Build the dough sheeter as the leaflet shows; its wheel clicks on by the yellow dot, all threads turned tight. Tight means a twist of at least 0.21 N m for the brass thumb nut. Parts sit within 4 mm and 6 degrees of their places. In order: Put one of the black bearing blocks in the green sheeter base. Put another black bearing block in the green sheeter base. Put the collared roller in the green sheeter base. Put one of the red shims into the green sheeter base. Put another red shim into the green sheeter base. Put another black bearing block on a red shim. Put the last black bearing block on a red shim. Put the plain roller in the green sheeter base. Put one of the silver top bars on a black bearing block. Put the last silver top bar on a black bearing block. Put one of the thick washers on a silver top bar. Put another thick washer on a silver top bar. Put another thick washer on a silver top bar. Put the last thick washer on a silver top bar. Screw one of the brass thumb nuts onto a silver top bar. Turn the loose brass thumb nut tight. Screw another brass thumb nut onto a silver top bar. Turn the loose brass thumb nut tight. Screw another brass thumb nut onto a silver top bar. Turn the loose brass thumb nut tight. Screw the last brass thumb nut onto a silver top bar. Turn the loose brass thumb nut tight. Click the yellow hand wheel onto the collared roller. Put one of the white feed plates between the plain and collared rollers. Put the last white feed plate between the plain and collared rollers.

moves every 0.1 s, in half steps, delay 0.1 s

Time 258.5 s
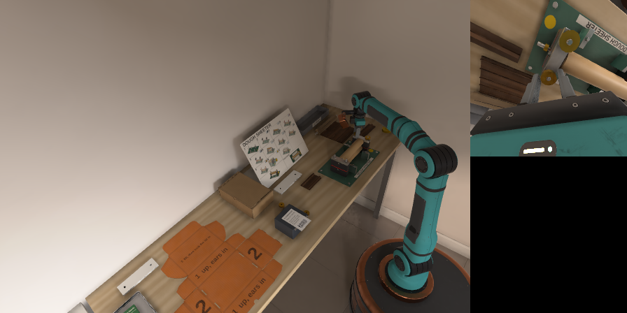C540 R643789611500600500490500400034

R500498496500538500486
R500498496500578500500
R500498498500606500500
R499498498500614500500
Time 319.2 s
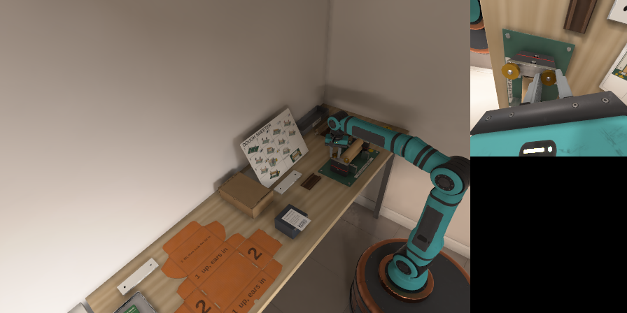C540 R601789569500600499410500544028

R500498497500634500500
R500498497500634500500
R499498497500632500500
R501498498500632500500
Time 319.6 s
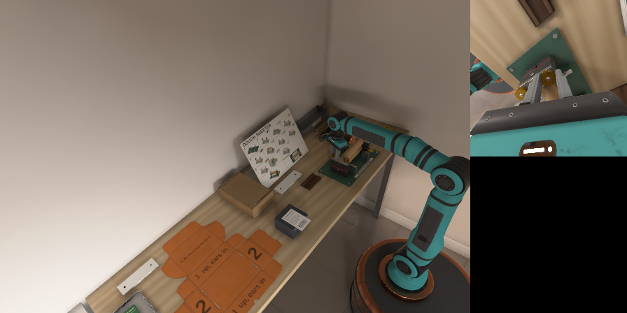C540 R601789569500600500471500596028

R500498498500614500500
R502498498500586500510
R501498498500524500506
R501498497500454500500
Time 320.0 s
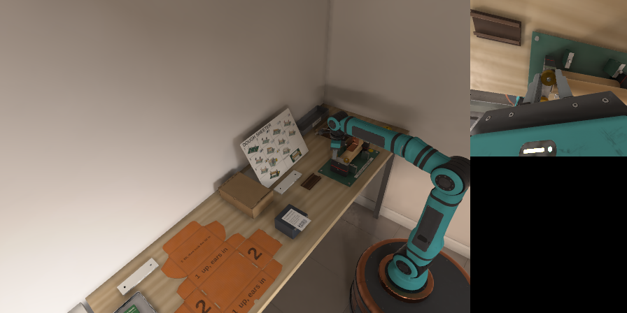C540 R601789569500600500539500592029

R501498497498400501500
R501498497500376500500
R502498498500370500500
R500496496500368500500
